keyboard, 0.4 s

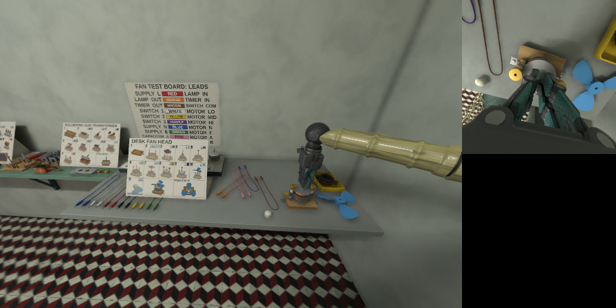R 338 435 575, 0 100 0, 100 0 -6, 11. Base. Camera 560, 0 46 89, 100 0 0

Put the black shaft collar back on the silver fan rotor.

> f9 x2
